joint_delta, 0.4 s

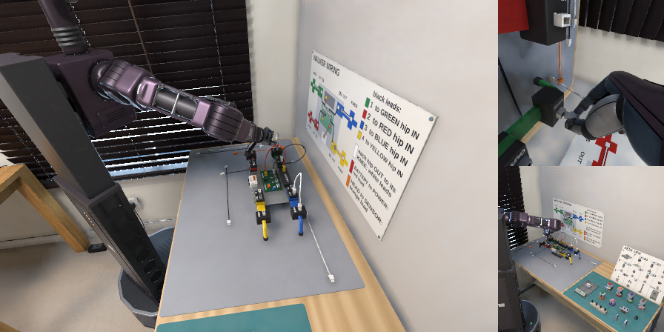R joints 32 74 -69 99 -14 -25 28, 494 -406 118, 55 -59 -59, 67 73 -10, 2, tips 16 28 105, 13 49 105, 6 38 53, -9 36 47, -18 35 43. Torso joints 713. Base. Camera -259 -829 646, 64 49 -60, 56 -82 -8

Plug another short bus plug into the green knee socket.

R521497482497538496467498t500511497i502489496m500500500r500499500l500500500 B500500500
